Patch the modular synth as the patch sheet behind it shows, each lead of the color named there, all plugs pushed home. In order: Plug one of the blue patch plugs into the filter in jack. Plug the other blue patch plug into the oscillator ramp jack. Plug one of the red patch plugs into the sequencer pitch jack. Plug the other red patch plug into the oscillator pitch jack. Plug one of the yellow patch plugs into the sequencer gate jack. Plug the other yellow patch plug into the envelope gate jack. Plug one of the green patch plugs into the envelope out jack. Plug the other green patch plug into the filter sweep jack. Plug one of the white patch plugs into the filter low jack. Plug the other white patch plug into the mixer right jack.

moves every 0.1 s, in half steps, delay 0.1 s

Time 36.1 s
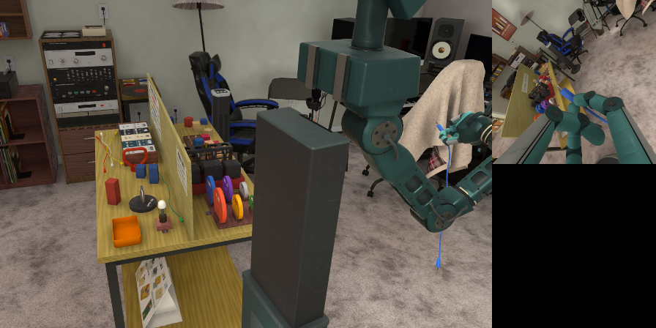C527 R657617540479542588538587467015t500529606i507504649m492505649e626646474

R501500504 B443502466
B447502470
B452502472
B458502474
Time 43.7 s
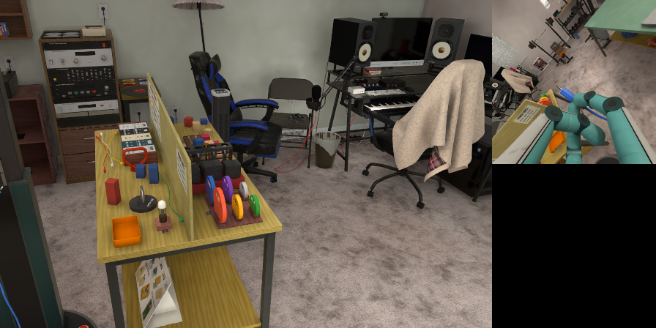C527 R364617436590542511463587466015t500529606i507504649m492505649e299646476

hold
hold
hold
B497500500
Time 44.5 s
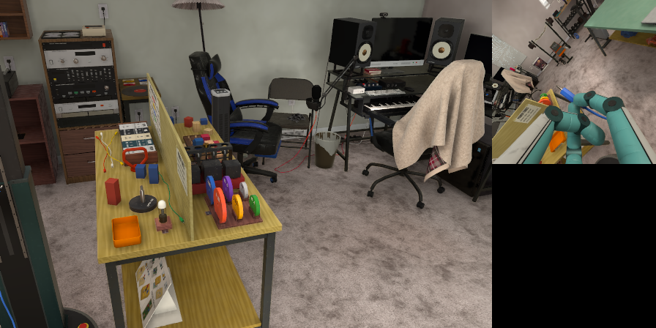C527 R362617438590542511463587466015t500529606i507504649m492505649e297646479

B457500500
B451500499
B444500498
B439500497
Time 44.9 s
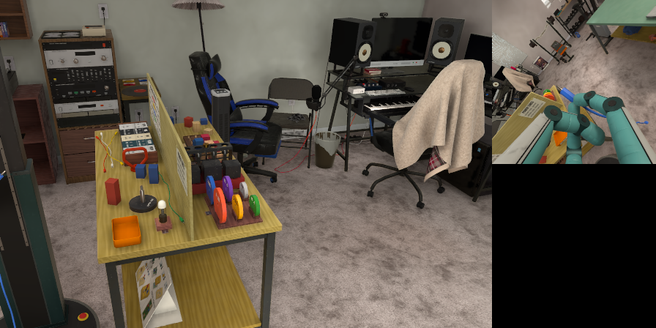C527 R355617456590542510463587466015t500529606i507504649m492505649e292646495

B434500496
B430500495
B427500494
B426500494
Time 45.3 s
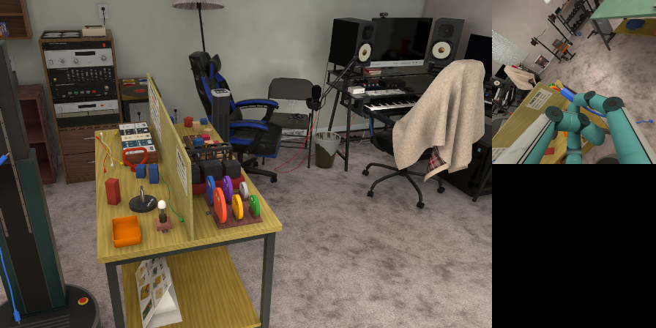C527 R345617481590542509463587467015t500529606i507504649m492505649e282646520

B426500494
B426500495
B426500495
B429500495
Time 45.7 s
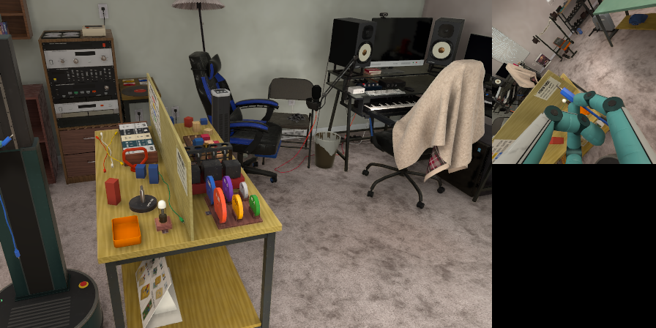C527 R333617510590542508462587467015t500529606i507504649m492505649e271646549

B433500494
B437500495
B441500495
B448500496
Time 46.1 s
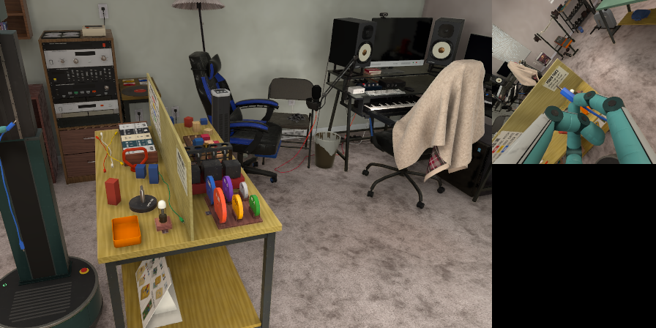C527 R324616535590542507462587468015t500529606i507504649m492505649e262646576

B455500496
B462500497
B470500498
B479500499
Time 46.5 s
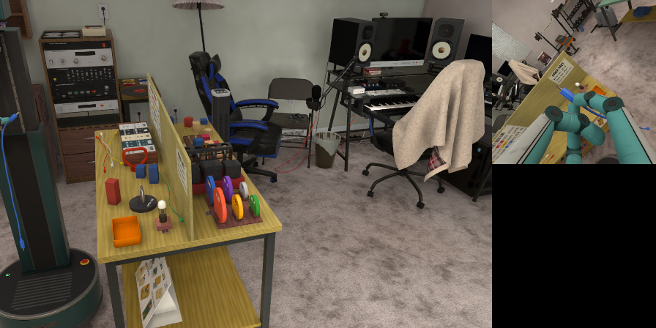C527 R317616552590542506462587468015t500529606i507504649m492505649e256646594

B488500499
hold
hold
hold
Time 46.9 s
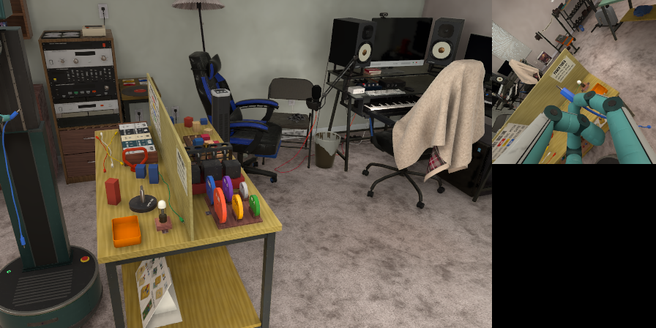C527 R316616556590542505461587468015t500529606i507504649m492505649e254646600

hold
hold
hold
hold
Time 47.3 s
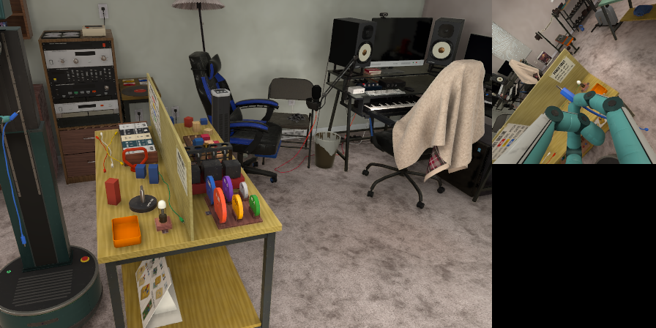C527 R316617555590542506461587468015t500529606i507504649m492505649e254646600

hold
hold
hold
hold
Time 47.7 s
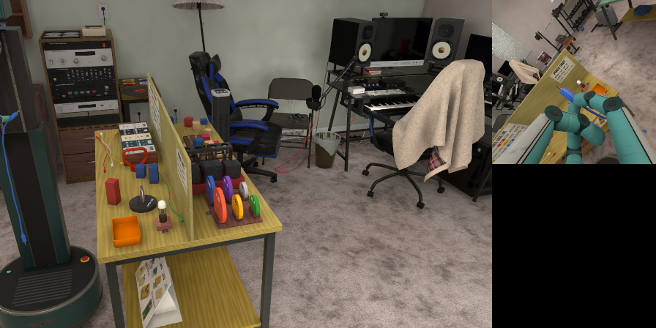C527 R316617555590542506461587468015t500529606i507504649m492505649e254646600

hold
R508498529496494499500
R517496558491488499500
R525500585487484500500
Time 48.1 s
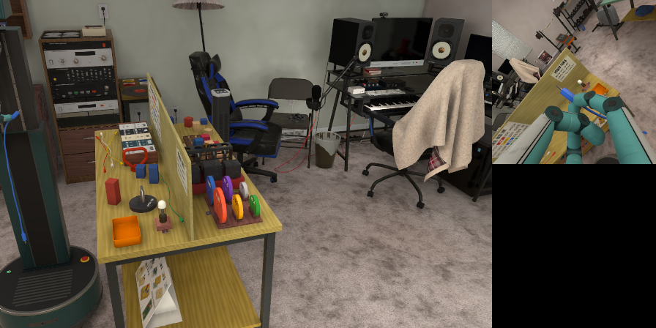C527 R317616559590542507462586466015t500529606i507504649m492505649e254647600

R529506598485480499500
R532510605484476497500
R530510606484476497500
R530508606482476498500
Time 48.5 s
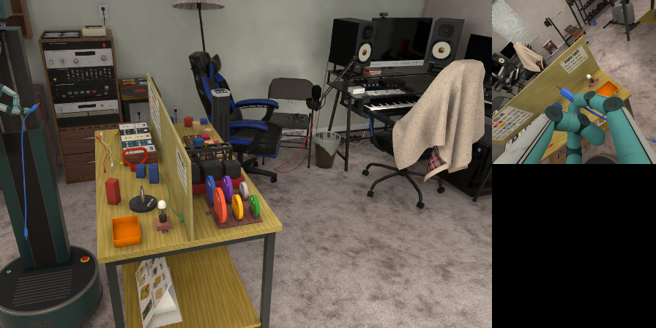C527 R323618579589542515469582452015t500529606i507504649m492505649e258652608

R530504606482478498500
R530498606484478497500
R530496606486478497500
R531494608484476497500
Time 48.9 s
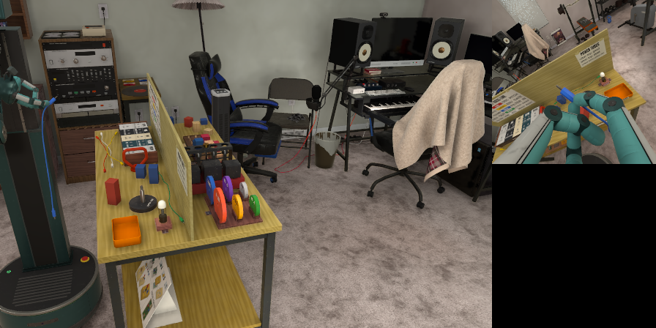C527 R329618601587544523479575438015t500529606i507504649m492505649e262657616

R528492607484476497500
R528490607484478497500
R528492605486478497500
R528496607483478495500
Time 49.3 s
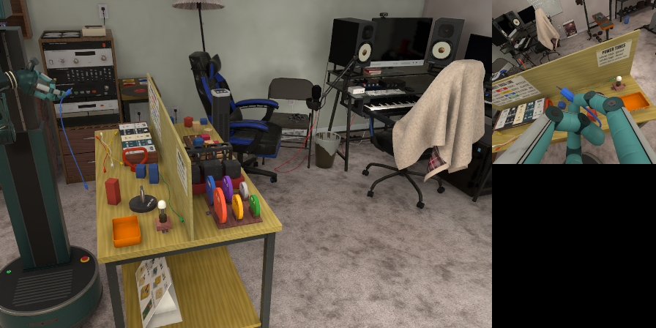C527 R335617624584545531491568427015t500529606i507504649m492505649e268659622

R526500607484478497500
R526506607484476497500
R526514606484476497500
R525528604482476498500
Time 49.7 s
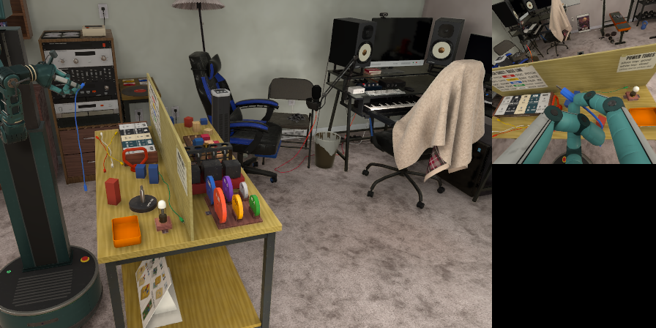C527 R340617646579548539504559419015t500529606i507504649m492505649e275659629

R523540598483478500500
R520556591483478500500
R518568583484478502500
R516572579481478501500
